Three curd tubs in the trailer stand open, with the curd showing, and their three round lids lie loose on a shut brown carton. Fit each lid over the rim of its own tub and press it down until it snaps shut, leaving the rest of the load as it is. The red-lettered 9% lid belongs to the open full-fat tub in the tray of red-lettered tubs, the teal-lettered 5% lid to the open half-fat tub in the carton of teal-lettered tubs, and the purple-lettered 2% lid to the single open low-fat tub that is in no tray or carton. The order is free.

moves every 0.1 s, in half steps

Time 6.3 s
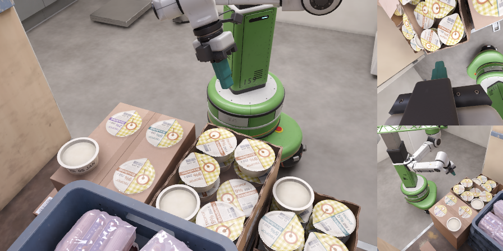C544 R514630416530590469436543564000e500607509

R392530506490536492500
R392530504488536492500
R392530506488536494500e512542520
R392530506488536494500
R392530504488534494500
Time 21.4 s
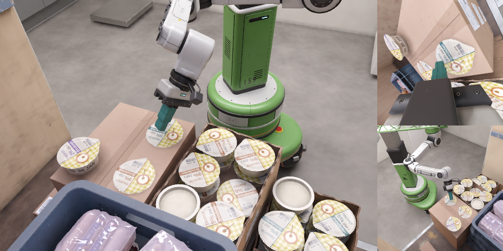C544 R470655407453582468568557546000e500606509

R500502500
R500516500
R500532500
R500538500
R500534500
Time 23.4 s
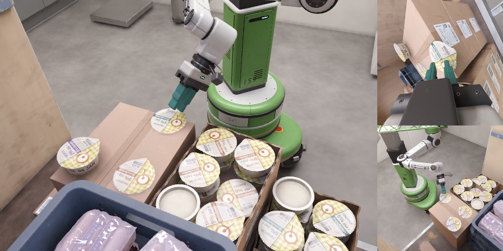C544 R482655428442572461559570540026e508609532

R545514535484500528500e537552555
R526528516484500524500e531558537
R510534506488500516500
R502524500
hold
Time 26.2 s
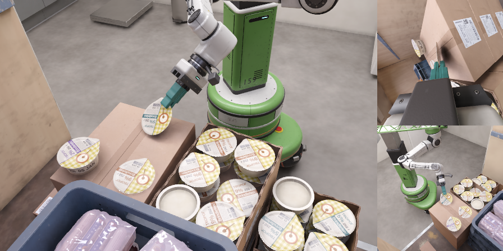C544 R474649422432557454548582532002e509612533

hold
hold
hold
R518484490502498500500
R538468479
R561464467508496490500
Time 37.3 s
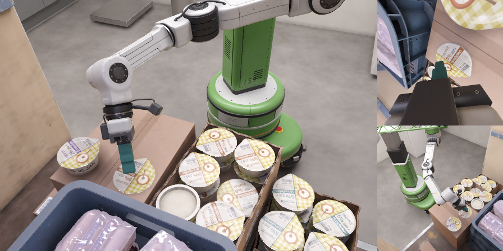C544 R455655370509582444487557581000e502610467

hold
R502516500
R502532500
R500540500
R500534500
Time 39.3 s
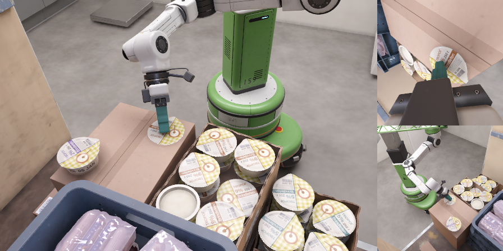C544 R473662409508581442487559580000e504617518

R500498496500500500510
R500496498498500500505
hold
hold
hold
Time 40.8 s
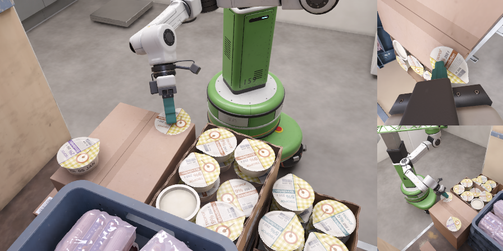C544 R478662418509581442487558580000e507617527

R504490506496500498540
R502472510486500496540
R497462528474500496540
R495468548468500495540
R495478556466500495540
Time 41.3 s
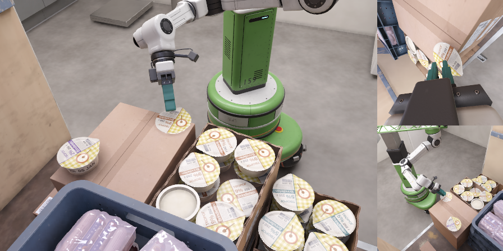C544 R477655426511568428489573567018e513625536

R495488554466500495536
R495506548464500495500
R493520538466500495500
R496532522474498496500
R500532508484498496500
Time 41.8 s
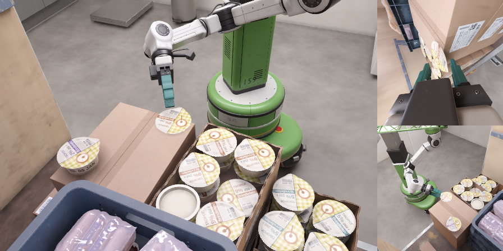C544 R476659436514545412493589544050e528646542

R502522500492500498500
R500508500
hold
hold
hold
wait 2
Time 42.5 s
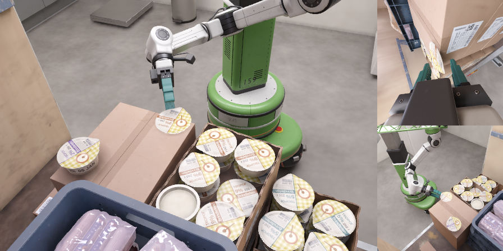C544 R476661436514543411493590542050e530650542

R502498484
R505498470
R505500468
R504498476500500500462
R502484480
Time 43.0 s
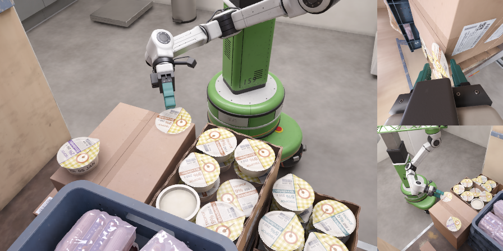C544 R477660430514543411493590542050e528650539

R502470482
R502464484
R504466484
R502480490
hold
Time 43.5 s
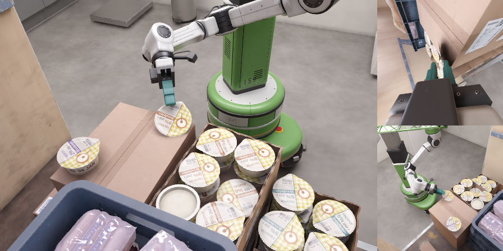C544 R478653426514543411493590542018e524646538

hold
R500498500498500500488
hold
hold
hold
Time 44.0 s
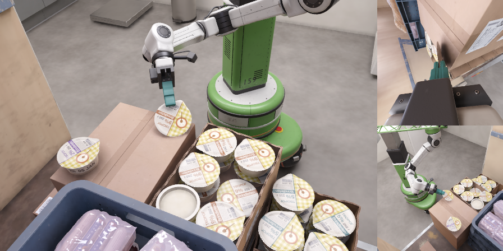C544 R478653426514542410493591542002e524646538

hold
hold
hold
hold
R502484480502504500500e488482498
R507470456502510500500e478470494
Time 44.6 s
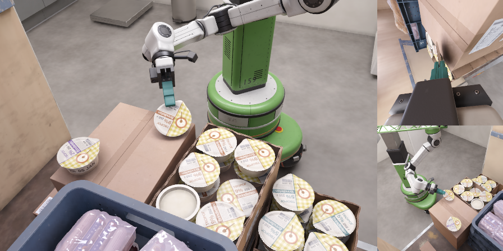C544 R478650423512543411494590543001e523645538

R511472430502520500500e472468488
R512482412502530500500
R512488404502536500500
R514494406502536500500
R514496412502532500500e447420455
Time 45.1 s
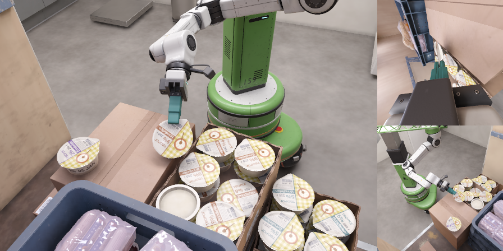C544 R481647402490545411505589545001e513632532

R513498418502530500500e457456437
R514498416502530500500e465492419
R512500406502534500500e472520397
R510502400502534500500
R512506398502530498500
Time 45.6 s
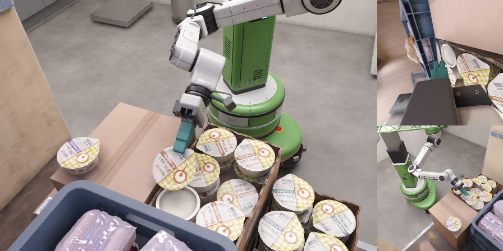C544 R485647378466547418518588543001e504629508

R512508408500522498500e488506390
R509508430500514500500
R505506458500508500500
R502504482
R500502496502502500500
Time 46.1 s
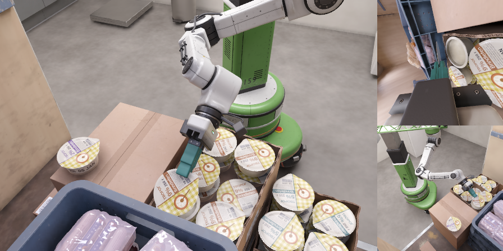C544 R487649362456547423523588541001e503631489

R500500500
R500500500500500500500
hold
hold
hold
R500514500
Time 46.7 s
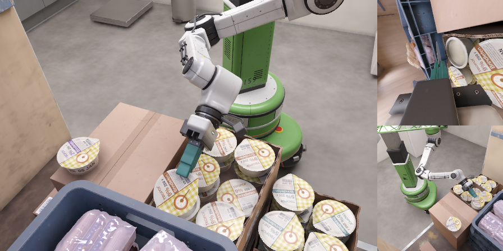C544 R487649362456547423523588541001e503631489

R500528498
R500530498
R500524498500500500540
R500514500500500500540
R500504500500500500540
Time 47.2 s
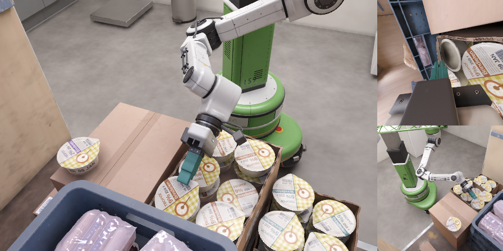C544 R487655361456547423523588541001e504634489

R500500500500500500540
R500500500500500500540
R500500500500500500540
R500498500500500500540
R500498500500500500538
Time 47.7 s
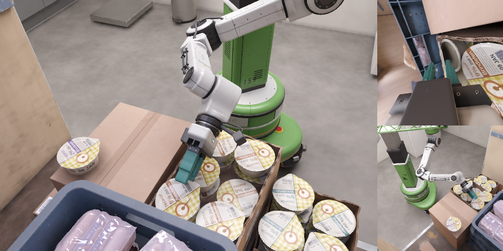C544 R487655361456547423523588541033e504634489

hold
hold
hold
hold
R502500504
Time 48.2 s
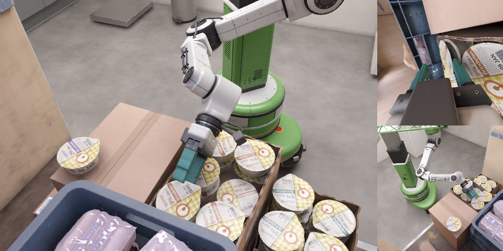C544 R487655361456547423523588541062e504634489

R510502516
R515502528
R515488528506500496500
R512478518514500492460
R500482500522500488460
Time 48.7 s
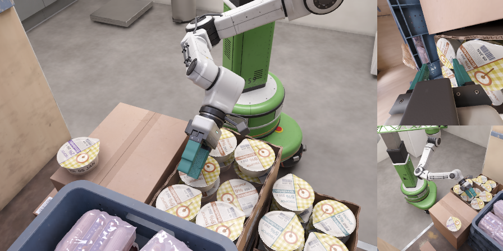C544 R490653366458552426526585545062e503632492

R488494480528500485460
R481504468532500481500
R479512464532500481460
R479516464530500483460
R479516464530500483464
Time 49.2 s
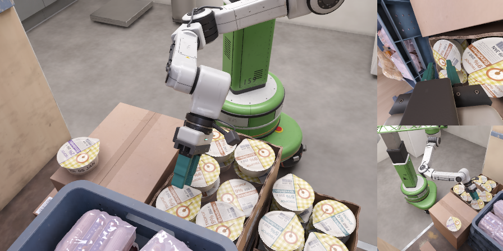C544 R485655359468577444538564567027e501618474

R483514470526500484500
R486510478520500488500
R492506488
R498502496504500498500
hold
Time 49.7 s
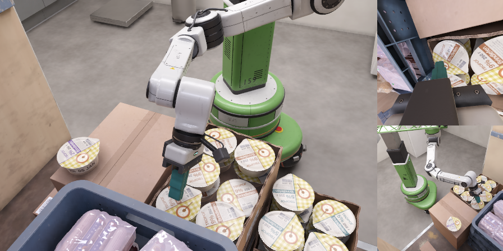C544 R482658353475587457543549576000e504614461

hold
hold
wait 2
R500516500
R500532498498500502500
R500538498
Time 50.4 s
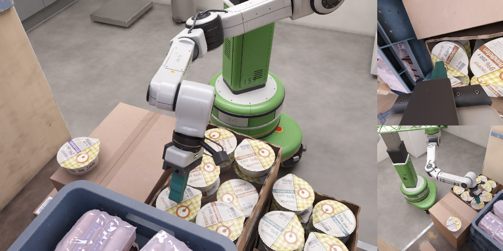C544 R482660353475587457543550575000e504616461

R500530500
R500518500
hold
R500506502
R498504504
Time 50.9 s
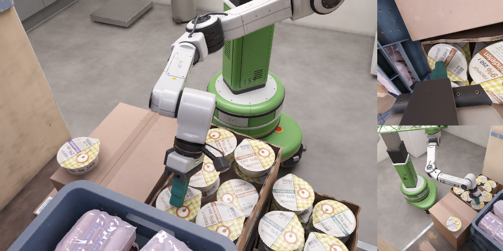C544 R482665353475586456542551575000e504618461

hold
R500508502
R500514500
R500522500
R500528500
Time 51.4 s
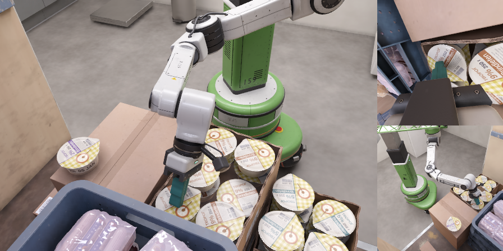C544 R482665353474586455542551575000e504618462

R500534500
hold
R502532502
hold
hold
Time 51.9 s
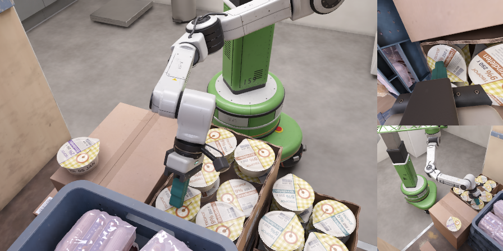C544 R482666353474585455542552574000e504618462

R500508502
R502484504504502498540
R508452512504502498540
R514422524502500498540
R519414534500500500540
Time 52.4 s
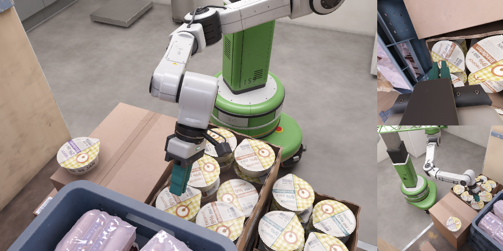C544 R484654357475586456543550575013e503613464

R523422538500500500540
R519438532500500500540e492476526
R514456522500500498540
R508478512502500498540
R502492504502500500540
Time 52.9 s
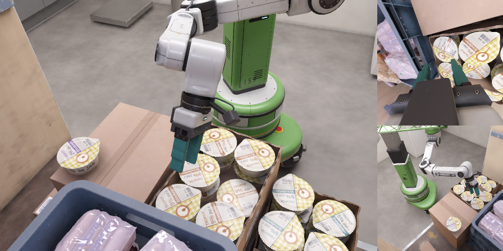C544 R488642363475587457543550575058e501607470

R500500500500500500540
hold
hold
hold
hold
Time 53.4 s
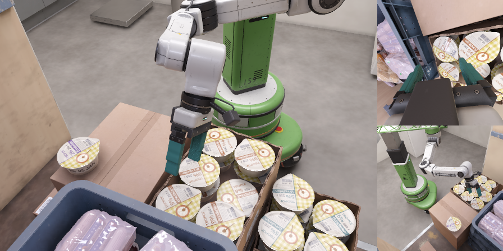C544 R488642363475587457543550575093e501607470

hold
hold
hold
hold
hold
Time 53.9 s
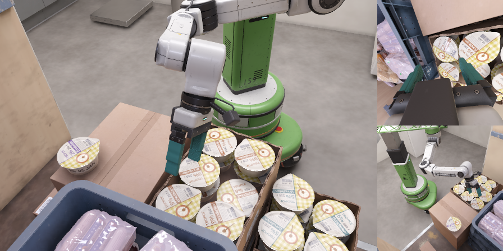C544 R488642363475587457543550575093e501607470

hold
hold
hold
hold
hold
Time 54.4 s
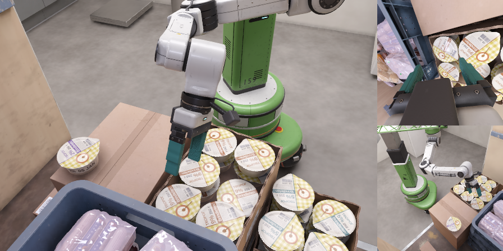C544 R488642363475587457543550575093e501607470

done
